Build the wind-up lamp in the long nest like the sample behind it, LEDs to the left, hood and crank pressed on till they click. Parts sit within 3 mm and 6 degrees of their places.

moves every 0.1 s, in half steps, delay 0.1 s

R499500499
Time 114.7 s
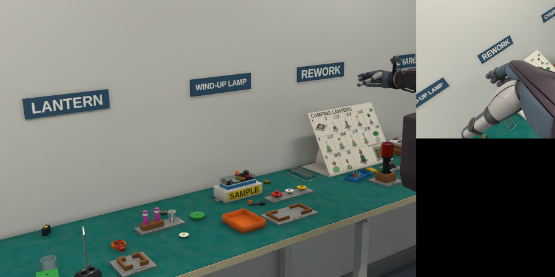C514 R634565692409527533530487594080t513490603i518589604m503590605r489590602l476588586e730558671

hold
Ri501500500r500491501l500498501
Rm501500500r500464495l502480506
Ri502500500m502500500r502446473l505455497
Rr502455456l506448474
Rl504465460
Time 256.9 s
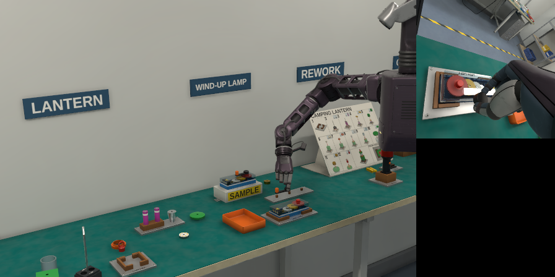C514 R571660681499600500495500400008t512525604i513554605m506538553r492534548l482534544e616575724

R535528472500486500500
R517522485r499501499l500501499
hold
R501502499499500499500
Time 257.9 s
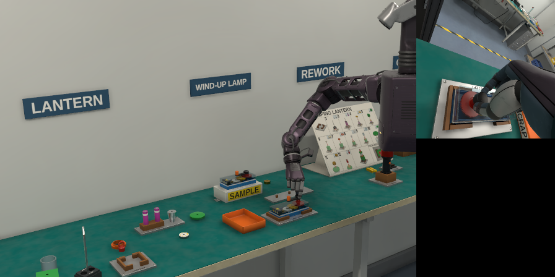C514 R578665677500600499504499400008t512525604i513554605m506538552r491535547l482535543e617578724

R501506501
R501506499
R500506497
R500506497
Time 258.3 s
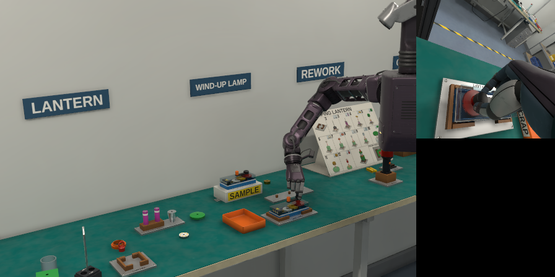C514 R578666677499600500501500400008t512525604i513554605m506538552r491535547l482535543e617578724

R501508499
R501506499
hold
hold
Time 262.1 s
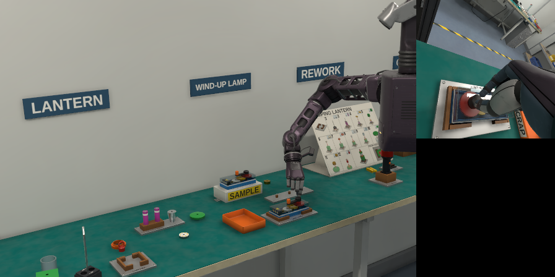C514 R578664677499600500501500400000t513530604i514548605m506537562r491534555l482533550e618577724

Rt501511496i502490496m500500497r500500497l500500498
Rt499497501i499503501m500500501r500500501l500500501
Rt500499500i499500500m499500500r500500501l500500501
R500500497t500496501i499504501m500500502r500500502
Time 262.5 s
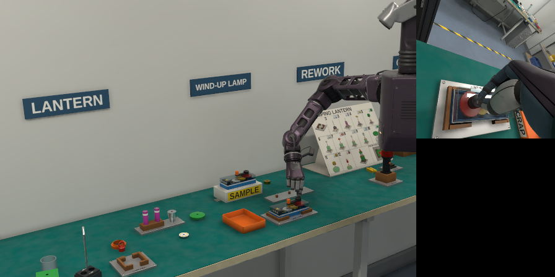C514 R578664677499600500501500400000t513534603i514545604m505536561r492534554l482533549e618577724

R500504497t500503499i500498499
R500506497t501508497i501493497m500500498r500500498l500500498
R501508499t501513495i502488495l501500498
R501510499m500500497r500500497
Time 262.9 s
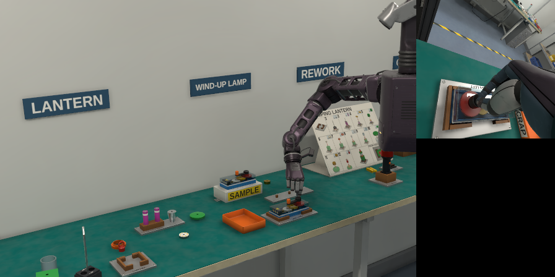C514 R577665677499600500501500400000t513535603i514544604m505537561r492534554l482533549e617577724

R501510499t500502500i500498500m500500497r500500498l501501498
R501510499i500499500r500500498l500500498
R501514499t501507498i501494498m500500497r500500498l500500498
R500518500t502511496i502490496r500500498l500500498
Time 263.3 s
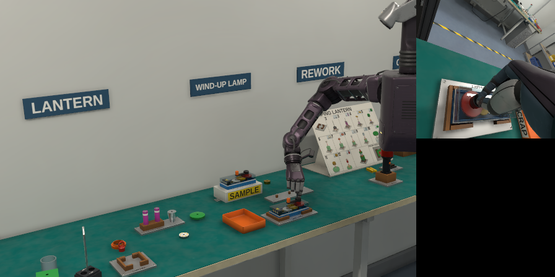C514 R578666676499600500501500400000t513535603i514543604m505537558r492534552l482533547e617578724

R499522501t501511496m500500497r500500498
R500524500r500500498l500501498
R499502499t501509496i501491496m500500498r500501498
Rm500501498l500501498
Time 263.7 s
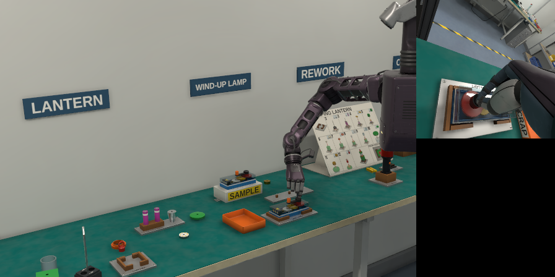C514 R578666676499600500501500400000t513536603i515543604m505537555r492534549l482534544e617578724

R497502500r500501499
Rr500501499l500501499
hold
hold
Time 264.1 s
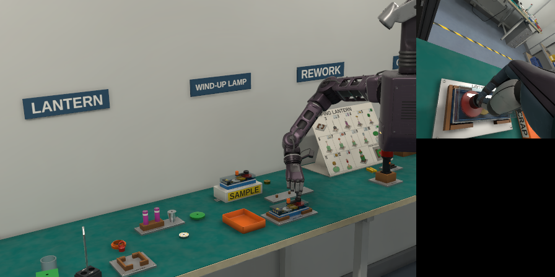C514 R577666676499600500501500400000t513535603i514543604m505538553r492535548l482535543e617578724

R500494500t502511496i502491496r500501499
R501486499
R501476499t500496502i499504502m500499509r500498508l501498507
R503472497
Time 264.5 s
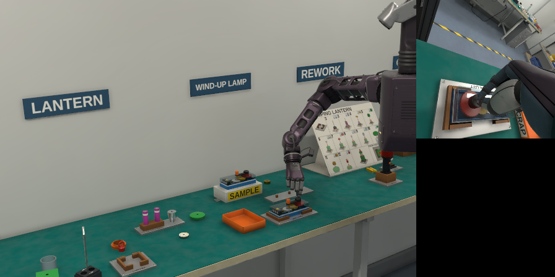C514 R577664677499600500501500400000t513536603i515543604m505538553r492536547l482535543e617577724

R501480499m500498507
Rm500500503r500500502
hold
Rt500499500i500502500e507506504
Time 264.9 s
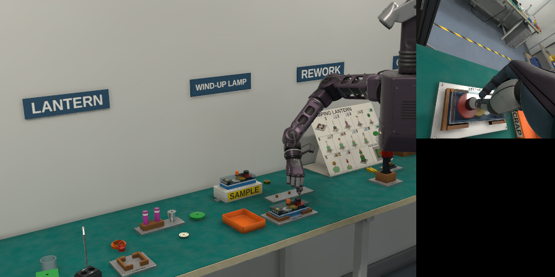C514 R578661677499600500501500400000t513532605i514547606m505536562r492533555l482533550e619575725

R503482497t500487500i499513500
R506456497t500477500i499524500e529490513
R518432498e541474517
R540426499i500513499e561472522
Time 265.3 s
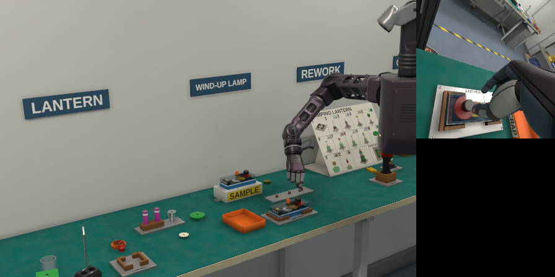C514 R578656677499600500501500400020t513517605i513563606m505537562r492533555l482533550e621574726

R561430497e580478523
R575440497e593490522
R575454499e590496516
R565466498
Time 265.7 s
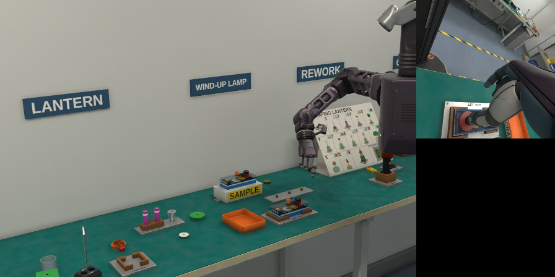C514 R591642677499600500501500400032t512509605i513570605m505537562r492533555l482533550e636570731

R542480496
R518490498
hold
R499500499
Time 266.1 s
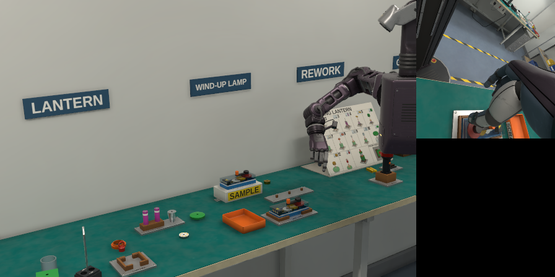C514 R598639677499600500501500400032t512508605i513570605m505537562r492533555l482533550e647570732

hold
hold
hold
hold
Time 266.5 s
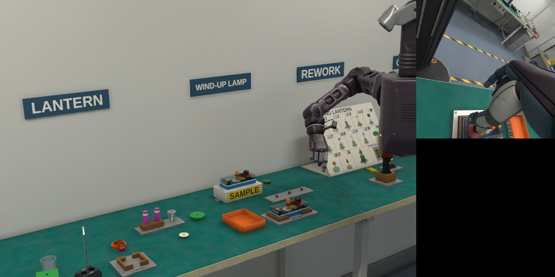C514 R598639677499600500501500400032t512508605i513570605m505537562r492533555l482533550e647570732

hold
hold
hold
hold
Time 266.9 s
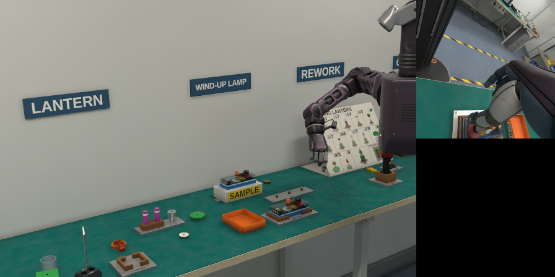C514 R598639677499600500501500400032t512508605i513570605m505537562r492533555l482533550e647570732

done
